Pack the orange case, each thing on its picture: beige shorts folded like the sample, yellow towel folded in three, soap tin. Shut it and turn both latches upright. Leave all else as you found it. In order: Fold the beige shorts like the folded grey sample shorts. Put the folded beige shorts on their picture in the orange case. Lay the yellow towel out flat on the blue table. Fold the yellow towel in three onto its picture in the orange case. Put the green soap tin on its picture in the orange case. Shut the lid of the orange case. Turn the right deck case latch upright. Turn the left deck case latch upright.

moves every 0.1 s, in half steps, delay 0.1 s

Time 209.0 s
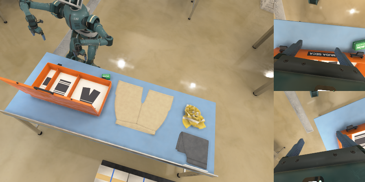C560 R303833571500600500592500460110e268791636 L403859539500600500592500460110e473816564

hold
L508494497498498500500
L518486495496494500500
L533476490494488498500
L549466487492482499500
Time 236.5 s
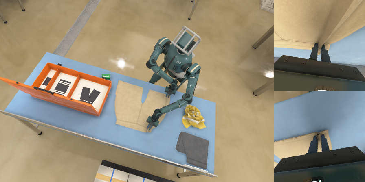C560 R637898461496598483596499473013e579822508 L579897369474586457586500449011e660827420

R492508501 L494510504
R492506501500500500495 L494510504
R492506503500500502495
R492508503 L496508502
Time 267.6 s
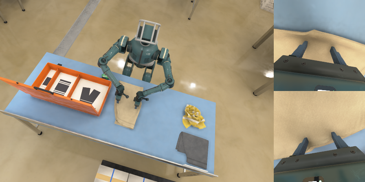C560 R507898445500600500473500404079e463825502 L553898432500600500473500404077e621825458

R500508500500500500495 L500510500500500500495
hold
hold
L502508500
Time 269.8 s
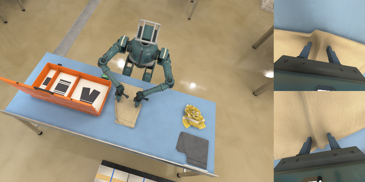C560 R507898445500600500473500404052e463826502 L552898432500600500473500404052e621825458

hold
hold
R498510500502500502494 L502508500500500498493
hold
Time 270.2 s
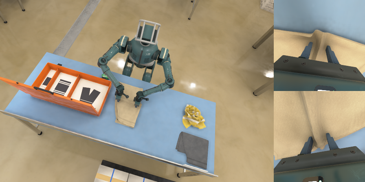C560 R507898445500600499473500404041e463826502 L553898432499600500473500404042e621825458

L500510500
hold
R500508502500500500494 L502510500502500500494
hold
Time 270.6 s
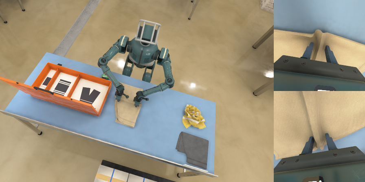C560 R507898445500600500474500404036e463826502 L552898432500600500473500404036e621825458

R498510500
hold
R498508500502502500494 L502508500500500500494
hold
L502510500
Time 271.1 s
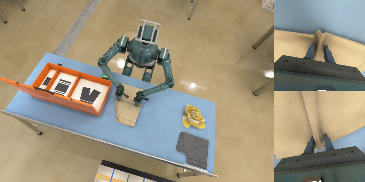C560 R507898445500600500473500404029e463826502 L552898432500600500473500404029e621825458

R498510500
R498510500500500500494 L502510500500500498494
hold
hold
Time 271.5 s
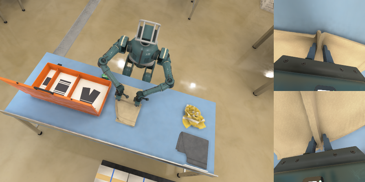C560 R507898445500600499473500404023e463826502 L552898432500600499473499404023e621825458

L502508500
R498508502502500502493 L502508500502500500493
L500510500
hold
hold
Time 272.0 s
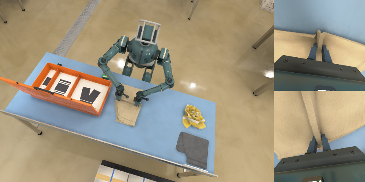C560 R507898445500600500473500404017e463826502 L552898432500600500473500404018e621825458

R498510500500500500494 L502510500500500500494
hold
R498510502502500500495 L502508502502500498494
hold
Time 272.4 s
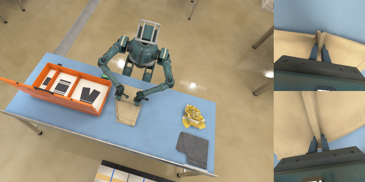C560 R507898445500600499473499404012e463826502 L552898432499600499473499404011e621825458

R498510502502500500494 L502510500502500500495
R498508502502500500494 L502510502500500500495
R498510500502500500495
R498510500500500500495
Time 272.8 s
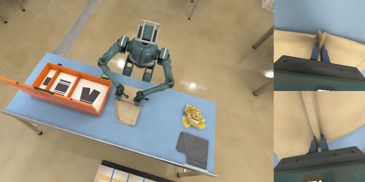C560 R507898445500600500473500404010e463826502 L552898432500600499473499404009e621825458

R498508502500500500495
hold
hold
R498510500
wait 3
R498504500 L502502500
R498496500 L502496500
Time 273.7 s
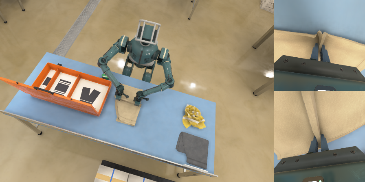C560 R507898445500600499473499404010e463826502 L552898432500600499473499404009e621825458

R498484500 L500484500502500500500
R498472500 L500472500
R498464500 L500464500
R500460500 L502460500
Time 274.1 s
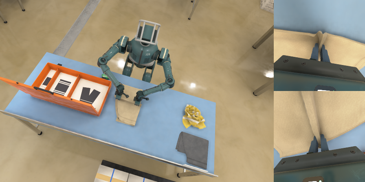C560 R507895445500600500473500404010e462824503 L552894432500600500473500404008e622824458

R500458500 L502456500
R498458500502500502500 L500458500
R498458500 L500458498
R500458502 L502458500e500474502
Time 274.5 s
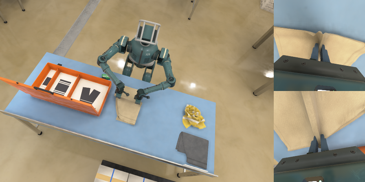C560 R507886445500600500473500404010e462820503 L553885432500600500473500404008e623820459

R500458500 L502458500
R498458500 L500458500
R498458500 L500458498502500500500
R498460500 L500458500
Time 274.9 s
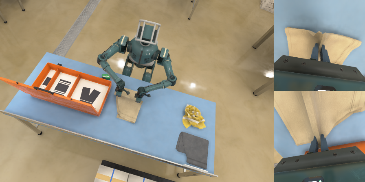C560 R507876445500600500473500404010e462815504 L553876432500600500473500404008e623815459

R498462500 L500462500
R500466500 L502468500
R500476500 L502476500
R500484500 L502484498
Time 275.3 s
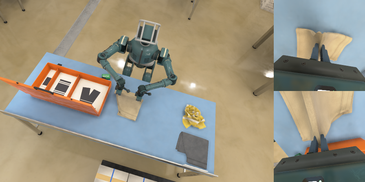C560 R507868445500600500473500404010e462812504 L553868432500600501473501404008e623812460

L500492498
R498498500
hold
hold
hold
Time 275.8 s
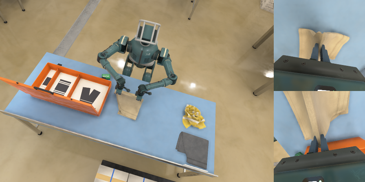C560 R507866445500600500473500404010e462811505 L553866432500600501473501404008e623811460

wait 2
R500488500 L502488500
R500476500 L500474500
R500460502 L500458500e498476506
R500450502 L500450502e494470506
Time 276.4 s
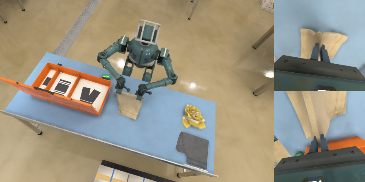C560 R507863445500600501473500404010e463810505 L553862432500600501473501404008e623810460

R500444500 L500444500
R502444500 L500444500
R502444500 L500444500
R500444500 L498444500
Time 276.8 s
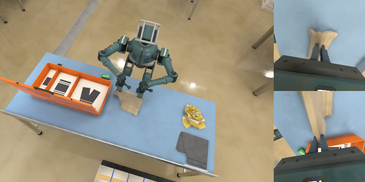C560 R507851445500600500473500404010e464805505 L553850432500600501473501404008e622804462

R500446500 L498444500498500500500
R502444500 L500444500
R502444500 L500444500e491470511
R502446500 L498446500
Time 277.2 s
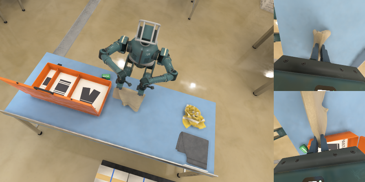C560 R507839445500600500473500404010e467800506 L552838432500600500473500404008e620800463

R500456500 L500456500
R500468500 L500468500
R500484500500502500500 L500484500
hold
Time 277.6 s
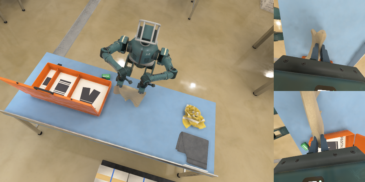C560 R507830445500600500473500404010e469795506 L552830432500600500473500404008e618795465

L500498500
hold
hold
hold
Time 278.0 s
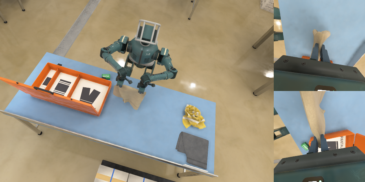C560 R507830445500600500473500404010e470795506 L552829432500600500473500404008e617795465

hold
R500494500e500490504 L500496500
R500482500e500476504 L500482500e500480502
R500464500e500464502 L500464502e500464502
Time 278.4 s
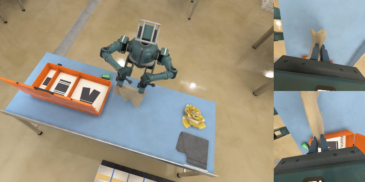C560 R507829445500600500473500404010e470794506 L552829432500600500473500404008e617794465

R500452500e502456500 L500452502e500454502
R500446500e504452500 L500446500e498452502
R500450500e502454500 L500450500e498456500
R500454502e500456500 L500454500e500456500
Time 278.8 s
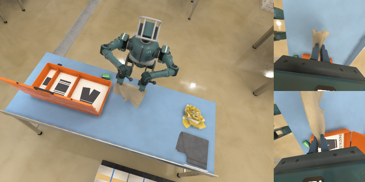C560 R507819445500600500473500404010e470785506 L552818432500600500473500404008e617785465

R500456502e500456500 L500458500e500456500
R500464500e498460500 L500462500e502458500
R500478500e496470500 L500478500e504470498
R500494500
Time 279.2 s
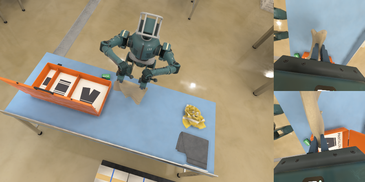C560 R507810445500600500473500404010e470776506 L552810432500600500473500404008e617776465

hold
hold
hold
hold
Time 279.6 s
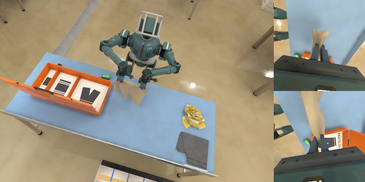C560 R507810445500600500473500404010e470774506 L552810432500600500473500404008e617774465

hold
hold
hold
hold
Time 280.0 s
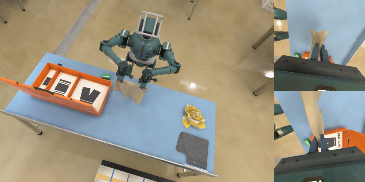C560 R507810445500600500473500404010e470774506 L552810432500600500473500404008e617774465

hold
hold
hold
hold
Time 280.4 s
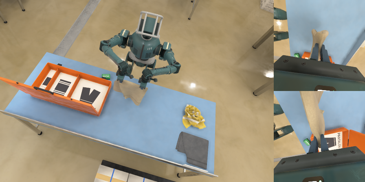C560 R507810445500600500473500404010e470774506 L552810432500600500473500404008e617774465

hold
hold
hold
hold
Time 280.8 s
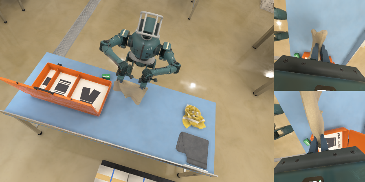C560 R507810445500600500473500404010e470774506 L552810432500600500473500404008e617774465

hold
hold
hold
hold
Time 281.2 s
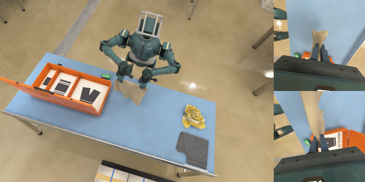C560 R507810445500600500473500404010e470774506 L552810432500600500473500404008e617774465

hold
hold
hold
hold
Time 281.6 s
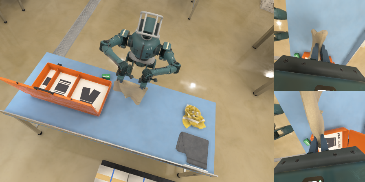C560 R507810445500600500473500404010e470774506 L552810432500600500473500404008e617774465

hold
hold
hold
hold
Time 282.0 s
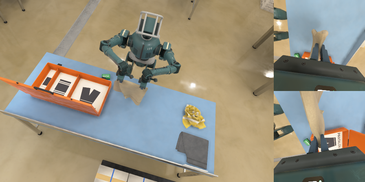C560 R507810445500600500473500404010e470774506 L552810432500600500473500404008e617774465

hold
hold
hold
hold
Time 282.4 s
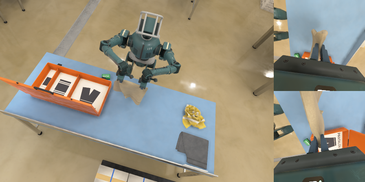C560 R507810445500600500473500404010e470774506 L552810432500600500473500404008e617774465

hold
hold
hold
hold
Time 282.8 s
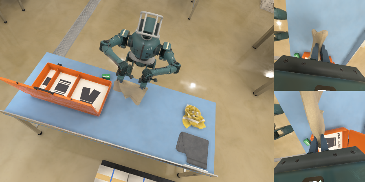C560 R507810445500600500473500404010e470774506 L552810432500600500473500404008e617774465

hold
hold
hold
B500499500
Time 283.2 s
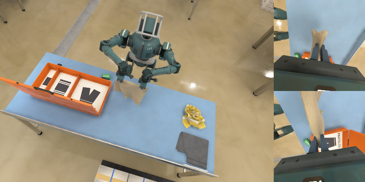C560 R507810445500600500473500404010e470774506 L552810432500600500473500404008e617774465

B500496500
B500493500
B501489500
B501486500
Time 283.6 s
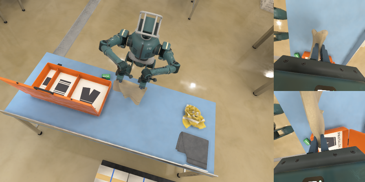C560 R505810445500600500473500404010e468774507 L550810433500600500473500404008e616774465

B501483500
B501480500
B501476500
B501474500
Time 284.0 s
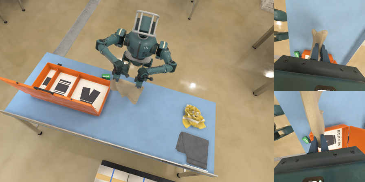C560 R498810447500600500473500404010e461774508 L543810434500600500473500404008e609774467

B501472500
B502469500
B502467501
B502465501
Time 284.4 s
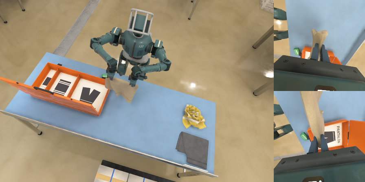C560 R485810450500600500473500404010e449774511 L530810437500600500473500404008e597774470

B502464500
B502463500
B502462500
B502461500
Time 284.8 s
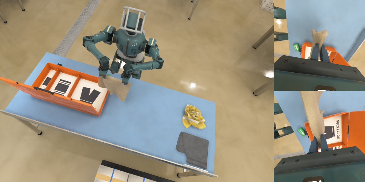C560 R470810453500600500473500404010e434774514 L515810441500600500473500404008e582774473

B502461500
B502461501
B502462501
B501462500
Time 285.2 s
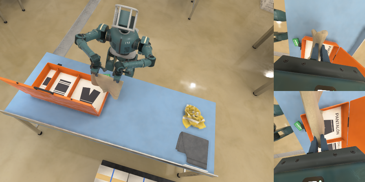C560 R453810457500600500473500404010e418774518 L498810445500600500473500404008e565774477

B501463500
B502464500
B502466500
B502468500
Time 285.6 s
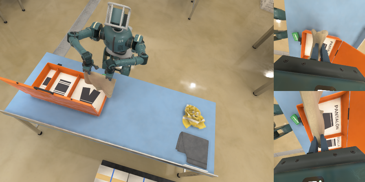C560 R438810461500600500473500404010e402774522 L482810448500600500473500404008e549774481

B502469500
B501472500
B501475500
B501477501
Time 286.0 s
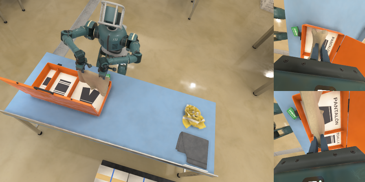C560 R425810464500600500473500404010e389774525 L470810451500600500473500404008e536774484

B501480501
B501483500
B501486500
B500490500
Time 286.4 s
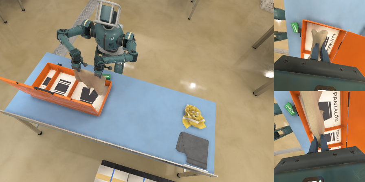C560 R417810465500600500473500404010e380774526 L462810453500600500474500404008e528774486

B500493500
hold
hold
hold
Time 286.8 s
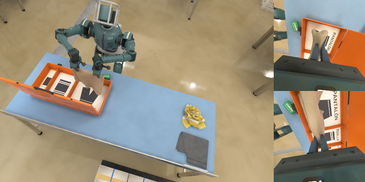C560 R415810466500600500473500404010e377774527 L459810454500600500474500404008e525774487

hold
hold
hold
hold
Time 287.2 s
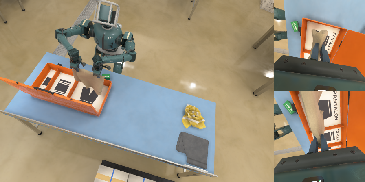C560 R415810466500600500473500404010e377774527 L460810454500600500474500404008e525774487

hold
hold
hold
hold
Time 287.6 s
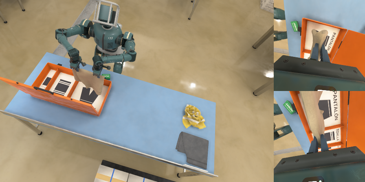C560 R415810466500600500473500404010e377774527 L460810454500600500474500404008e525774487

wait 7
R498500494498500500500 L498500494498500500500
R495502486496500502500 L495502486496500500500
R493506478492500503500 L492506476492500503500
R490508471490500503500 L490508471490500503500
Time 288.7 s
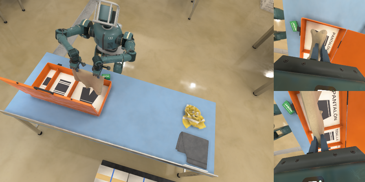C560 R414810465499600499473499404010e377774527 L459810452500600499474499404008e524775487

R485508463488500503500 L488508465486500503500
R485508459486500503500 L485508459484500503500
R485510457484500503500 L485508457486500505500
R485510457486500505500 L485508457486500505500
